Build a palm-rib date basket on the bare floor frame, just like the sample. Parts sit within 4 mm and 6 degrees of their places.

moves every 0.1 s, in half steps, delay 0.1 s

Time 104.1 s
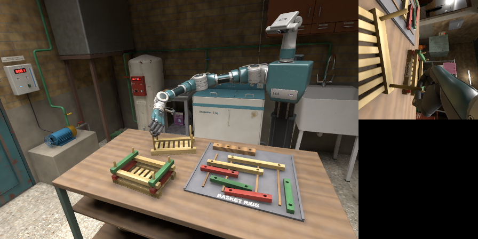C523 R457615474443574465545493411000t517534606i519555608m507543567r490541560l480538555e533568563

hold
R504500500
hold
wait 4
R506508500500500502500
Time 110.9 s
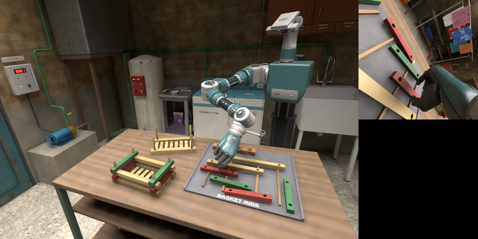C523 R537628422460590518459500409019t515523624i515570625m507543574r490540566l479539560e541570514

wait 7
R502500500
hold
hold
hold
R500510502
R496524504
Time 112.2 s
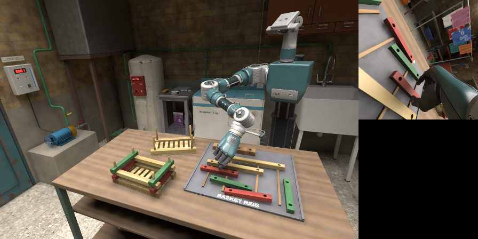C523 R537628422460590517460499409019t515523624i515570625m507543574r490540566l479539560e541570514

R494530504
R496524504
R498518502
R500516502
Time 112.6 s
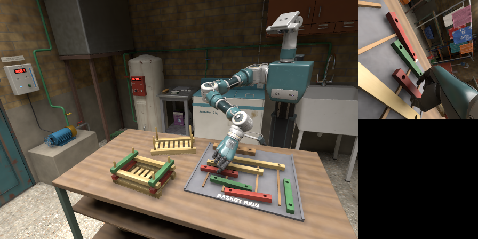C523 R536633423460590517460499409019t515523624i515570625m507543574r490540566l479539560e541573515

hold
hold
R502498500
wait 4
Rt500504500i500496500
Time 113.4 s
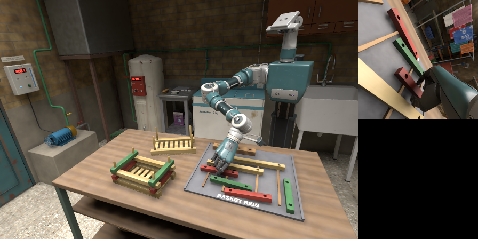C523 R535635423460590517460499409019t515523624i515570625m507543574r490540566l479539560e541574515

hold
Ri500496500
Rt500503500i500496500
Rt500503500i500496500
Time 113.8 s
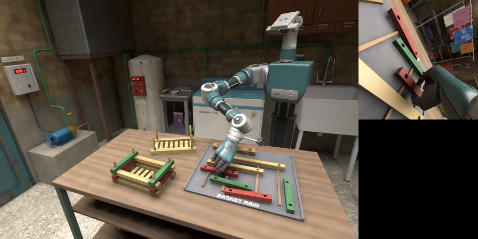C523 R535635423460590517459499409013t515527624i515566625m507543574r490540566l479539560e541574515

Rt500503500i500496500
Rt499503500i500496500
Rt499500500i500499500
Rt500505499i500495498m500500499r500500498l500500499
Rt501509498i501491497m500500497r500500497l500500497
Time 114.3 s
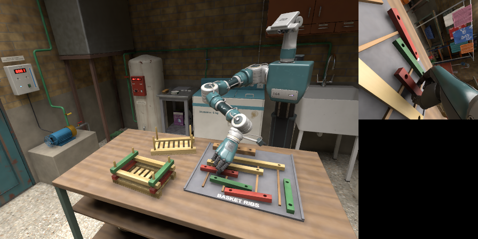C523 R535635423460590517459499409010t515528624i515563626m507543574r490540566l479539560e541574515

hold
Rt501510498i501491498m500500497r500500497l501500497
Rm500500497r500500497l501501497
Rm500500497r500500497
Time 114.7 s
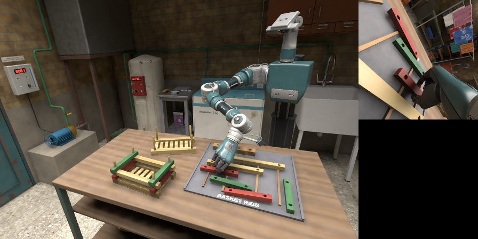C523 R535635423460590517459499409008t515530624i515562625m507543571r490540563l479539556e541574515

Rm500500497r500500497l500500498
Rm500500497l501499500
Rl501499500
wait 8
R502484500
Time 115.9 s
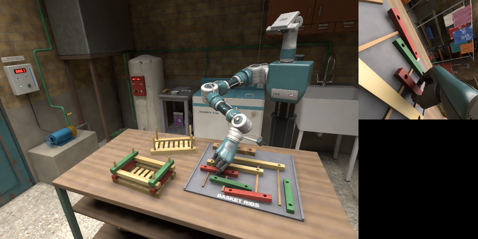C523 R535635423460590517459499409008t515530624i515562625m507543566r491540559l480539554e541574515

R500466502500502500500
R487452513500506500500
R472450529500512500500e487472517
R449454547502520500500e482470531
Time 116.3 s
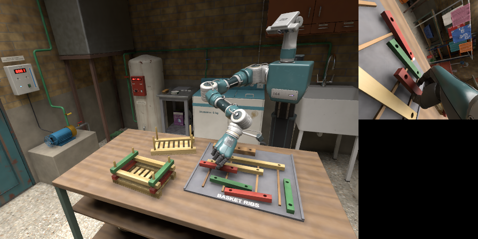C523 R532628425461590519456499410008t515530624i515562625m507543566r491540559l480539554e539570517

R433456558500528500500e482476537
R424466566500534500500e482482545
R422470568500536500500
R424474568500538500500
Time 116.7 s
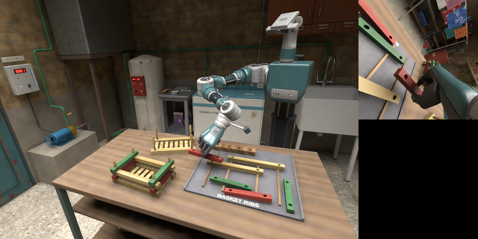C523 R518621438466590527438500422008t515530624i515562625m507543566r491540559l480539554e535566526

R424474566500538502500
R426478566500538502500
R426478564500538500500e495490526
R426476564500538500500e495488522
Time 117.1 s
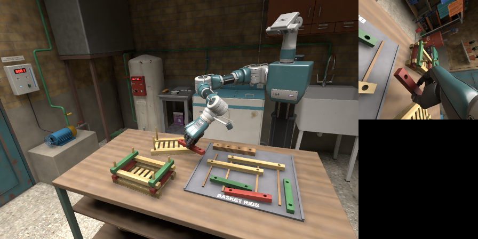C523 R502616452474590534419499441008t515530624i515562625m507543566r491540559l480539554e534564533

R428478564502538500500e495484514
R428480564502538502500
R426476564500538502500
R426474566500538502500
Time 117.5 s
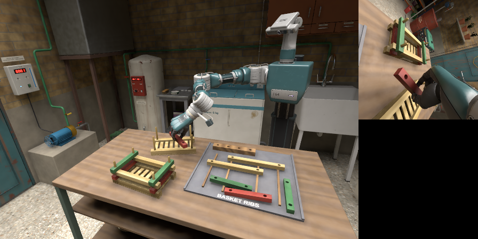C523 R488612464484590540407499464008t515530624i515562625m507543566r491540559l480539554e533562536

R424476570500538500500
R422476572500536500500
R420480570500534502500e500490496
R424486568500532502500e501488490
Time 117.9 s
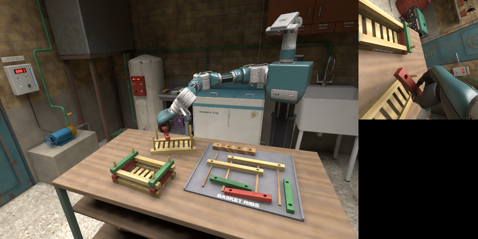C523 R472608479495590543401500489008t515530624i515562625m507543566r491540559l480539554e533561538

R433492560500526502500
R449506547500518502500
R466514532
R485514517
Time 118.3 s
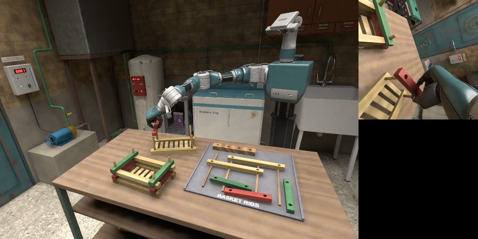C523 R460609488500590543400499502008t515530624i515562625m507543566r491540559l480539554e533560536

hold
hold
R506498500500502500500
hold
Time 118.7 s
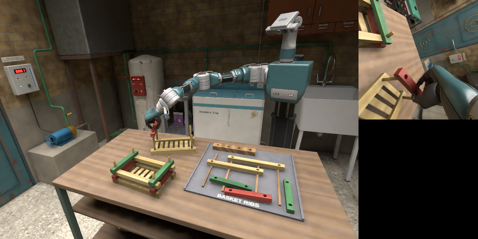C523 R460609489500590543400499503008t515530624i515562625m507543566r491540559l480539554e533561537

R504498500
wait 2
R502502504
R500506506502498502500
R500508506
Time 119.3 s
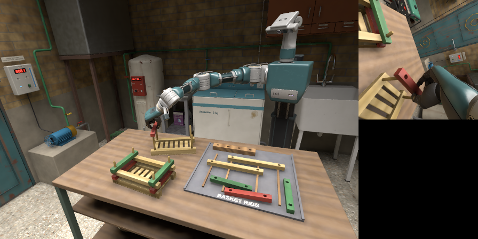C523 R459610490501590543400499503008t515530624i515562625m507543566r491540559l480539554e533561537

R502508504
R504506502
R504506500
R504508500
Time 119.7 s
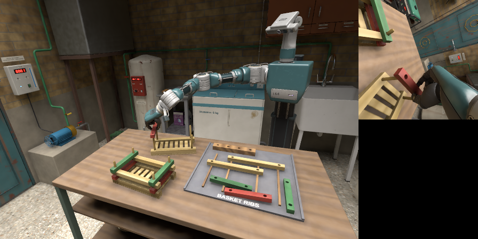C523 R459612490500590544400498502008t515530624i515562625m507543566r491540559l480539554e533562537

R504508500
R504506500
R504500500
hold
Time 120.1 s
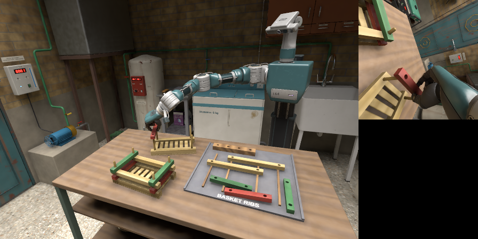C523 R459614490500590544400498502008t515530624i515562625m507543566r491540559l480539554e533563537

hold
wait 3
R504514502
R504532502498500498500
R504544502
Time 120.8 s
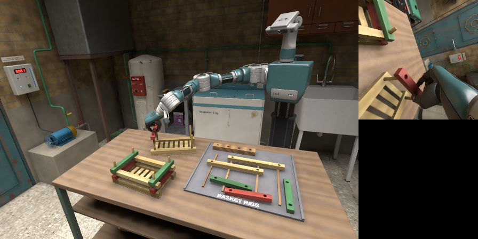C523 R459617490500590543400499502008t515530624i515562625m507543566r491540559l480539554e533564537

R504542500
R504540502
R504540502
R504542502
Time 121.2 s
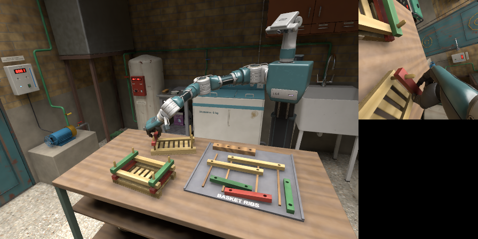C523 R459625491501590543400500502008t515530624i515562625m507543566r491540559l480539554e533568536

R504540500
R504530500
R504520500
hold
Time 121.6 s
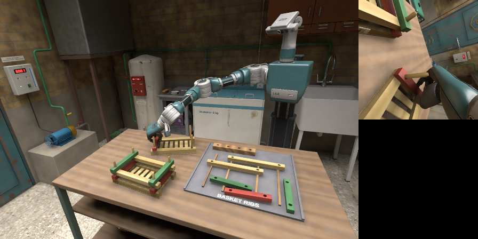C523 R459632490501590543400500502008t515530624i515562625m507543566r491540559l480539554e534571535

R504502502
hold
hold
hold
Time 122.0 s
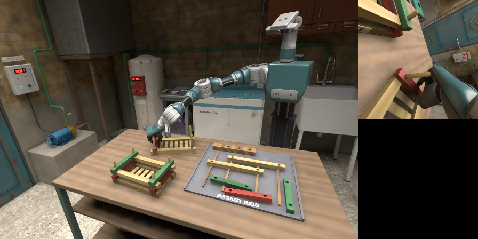C523 R459633490501590543400499502008t515530624i515562625m507543566r491540559l480539554e534572535

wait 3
Rt501505499i501495499
Rt501500500i500499500
Rt500499500i500501500
Rt500498500i500502500
Rt500498500i500502500
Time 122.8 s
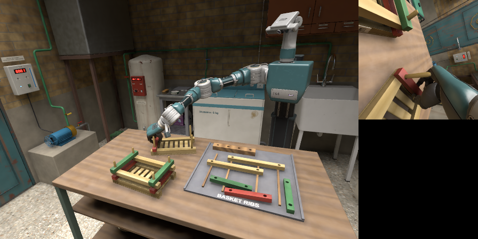C523 R459633491501590543400500502011t515528625i515564626m507543566r491540559l480539554e534572535

Rt500497500i500503500
Rt500494500i500508500m500500502r500500502l500500502
Rm500499504
Rm500498504l499501504
Ri500501500m499500505r499500502l500500503
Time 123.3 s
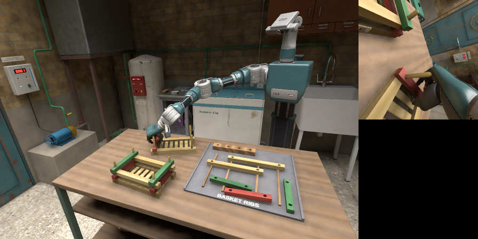C523 R459633491501590543400500502020t515522625i515572626m507543569r491539561l479539556e534572535

Rm499501504l500500503
Rr500500502
Rr500500502
Rr500500502
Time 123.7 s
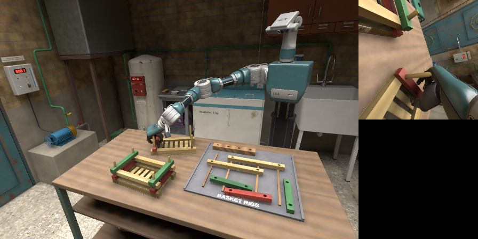C523 R459633491501590543400500502021t515521624i515572626m506543574r490539565l479539559e534572535

hold
Rr500501501
Rr500501501
R504492500t500503500i500497500
R506468498t500505499i500495499e498482500
R514442495502498500500t500502500i500497500
R541430482506490500500t500503499i500496499
